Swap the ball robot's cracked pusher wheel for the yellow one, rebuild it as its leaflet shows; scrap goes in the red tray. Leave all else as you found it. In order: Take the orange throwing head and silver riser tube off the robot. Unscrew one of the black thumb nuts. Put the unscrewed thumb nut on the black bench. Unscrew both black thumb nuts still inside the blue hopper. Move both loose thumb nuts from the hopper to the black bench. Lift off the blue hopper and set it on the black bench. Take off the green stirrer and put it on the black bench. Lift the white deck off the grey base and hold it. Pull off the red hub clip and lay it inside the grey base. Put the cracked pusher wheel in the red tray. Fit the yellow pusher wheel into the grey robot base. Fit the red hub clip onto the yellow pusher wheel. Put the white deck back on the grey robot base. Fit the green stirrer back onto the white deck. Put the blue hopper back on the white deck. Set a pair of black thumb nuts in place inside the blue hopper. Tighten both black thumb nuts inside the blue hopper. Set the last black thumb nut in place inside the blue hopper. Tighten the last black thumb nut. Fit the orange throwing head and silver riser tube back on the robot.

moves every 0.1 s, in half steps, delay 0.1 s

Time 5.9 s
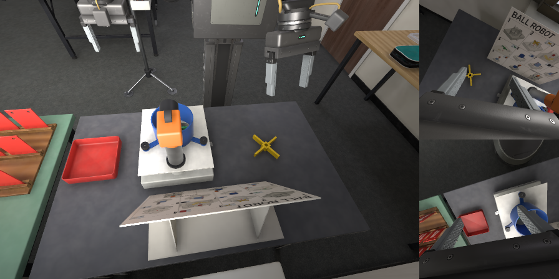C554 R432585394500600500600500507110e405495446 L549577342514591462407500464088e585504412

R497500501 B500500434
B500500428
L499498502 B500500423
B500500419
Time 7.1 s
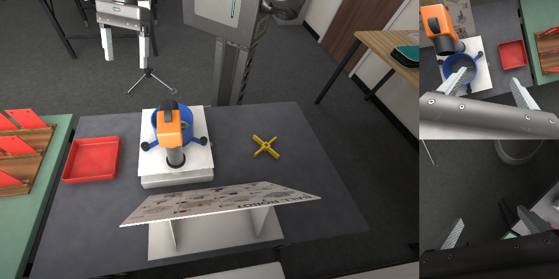C554 R388585480500600500581500442110e400495536 L445577365487591461405500531088e519504395

B500500420
B500500423
B500500429
B500500434
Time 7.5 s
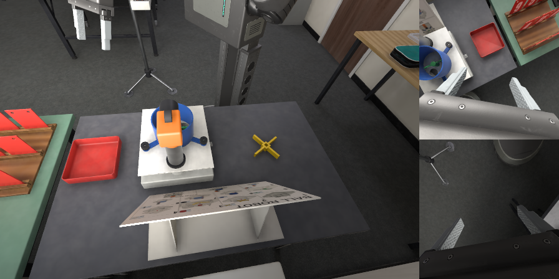C554 R388585512500600500566500425110e412495564 L418577387479591465414500552088e495504401

L503500499 B500500440
B500500448
B500500456
L501500496 B500500462
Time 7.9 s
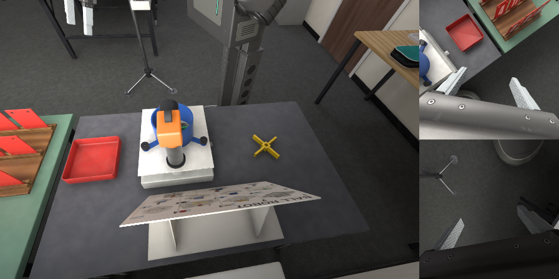C554 R392585535500600500553500415110e426495584 L401577407473591469424500565088e479504408

R501500496 B500500469
L501500496 B500500478
B500500487
R499498496 L501500496 B501500495
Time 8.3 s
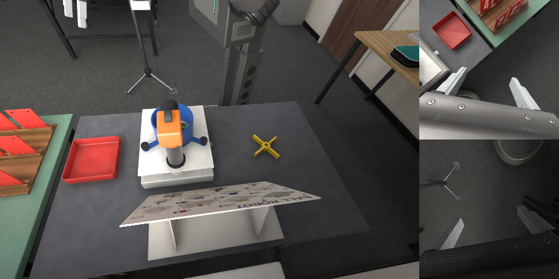C554 R396585546500600500546500411110e434495593 L395577418471591471429500571088e471504412

B510500499
L501500496 B524500501
B540500501
L489508494 B552500501
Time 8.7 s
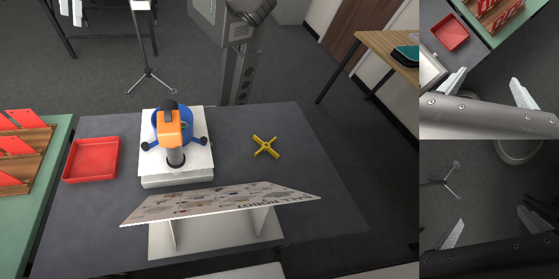C554 R392584544499600500546500411110e431495591 L391575416470591471430499571088e467504411

B558500501
B559500501
B553500501
B541500501
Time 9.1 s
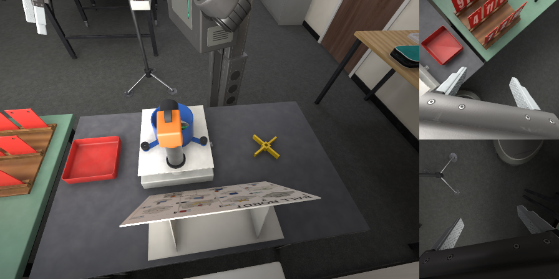C554 R371585533500600500546500411110e411495581 L370577405471591472430500571088e447504400

B527500501
B511500502
B502500507
B499500516
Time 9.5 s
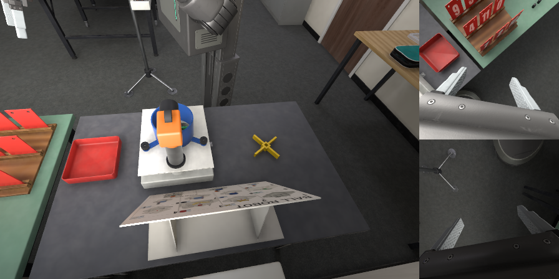C554 R360585527501600500546500411110e400495575 L359577399471591472429500571088e437504394

B499500527
L498502493 B500500538
R496502492 B500500548
R498500495 L500502494 B500500558
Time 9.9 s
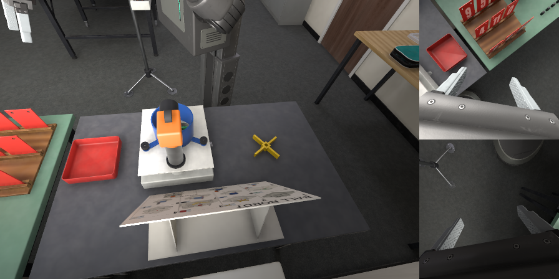C554 R358585516500600500554500416110e394495568 L368576388473591469424500565088e443504391

B500500564
B500500572
B500500576
R501500498 L501500498 B500500582
